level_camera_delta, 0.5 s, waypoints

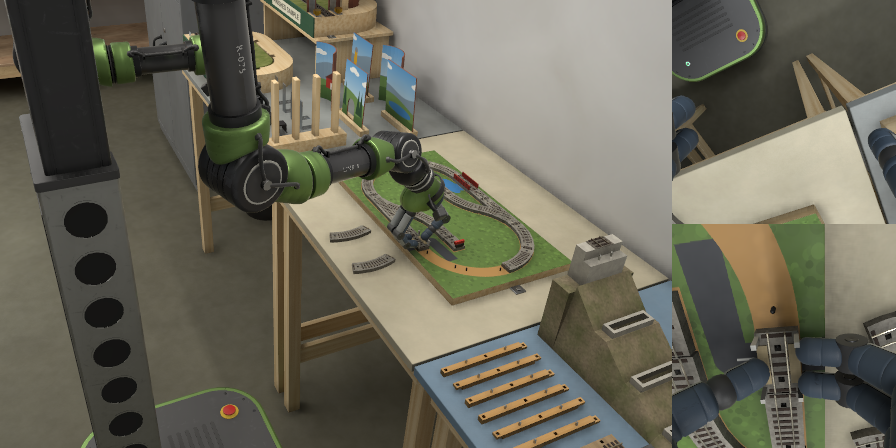R 199 788 1125, 2 100 0, -90 2 -43, 16, tips 0 -17 129, 12 15 131, -12 15 131. L -182 689 1372, 0 100 0, 8 0 100, 116, tips 0 67 145, 12 -66 146, -12 -66 146. Base. Camera 1663, 2 55 83, 100 -4 0

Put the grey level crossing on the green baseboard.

R500479500500501500519t500490500i500511500m500511500 L500500500500500500501t500500500i500500500 B500500500
